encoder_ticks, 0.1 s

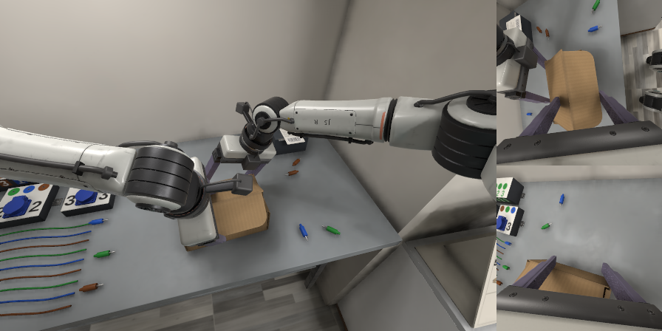R joints 87 11 -107 67 -75 48 33, 565 54 57, 12 42 -90, 33 -87 -36, 113. L joints 92 32 -101 127 61 -78 23, 416 68 116, 39 -9 -92, -90 -25 -36, 96. Torso joints 373. Base. Camera 150 -1 543, 70 -1 -72, -2 -100 0
3043,2172,828,2815,1192,2599,2425,113,3094,2411,897,3493,2745,1155,2308,96,373,0,0,2048

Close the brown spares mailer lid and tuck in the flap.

3031,2167,823,2810,1187,2590,2425,112,3085,2396,861,3500,2651,1139,2347,88,383,0,0,2048
